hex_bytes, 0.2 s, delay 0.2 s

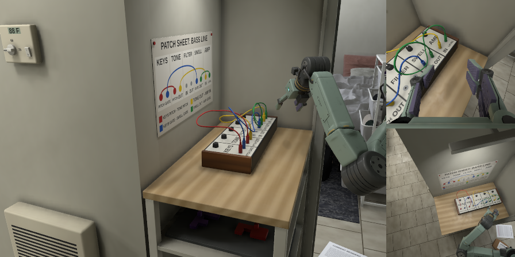R 354 325 1211, -10 69 72, 99 0 14, 66. Base. Camera 484, -1 32 95, 100 3 0

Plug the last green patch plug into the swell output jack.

800800800800800800656800800800
